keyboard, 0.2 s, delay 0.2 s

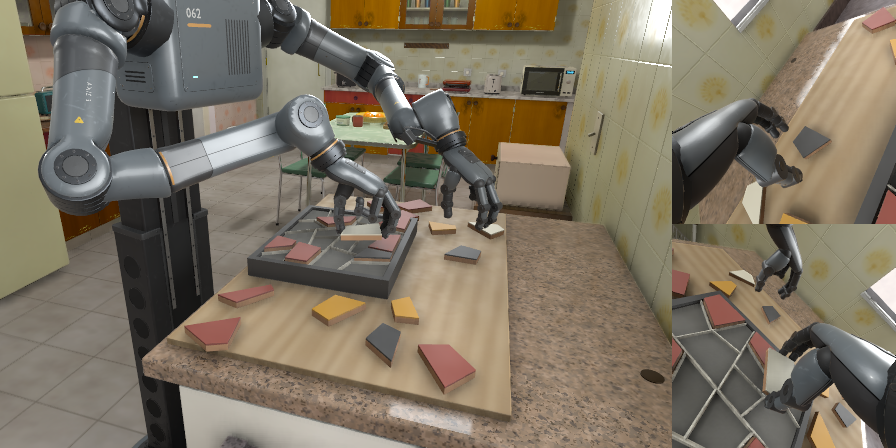R 55 319 809, 2 100 1, 99 -2 -10, 63, tips 17 6 124, 27 84 125, 6 86 124, -13 42 57. L 263 327 893, 0 100 0, -69 1 73, 61, tips 17 -8 124, 27 -86 125, 6 -86 125, -13 -41 66. Base. Camera 414, 1 36 93, 100 -2 0

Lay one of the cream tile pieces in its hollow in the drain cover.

R> d1 f7 s19 e5 x15 L> f11 s10 q2
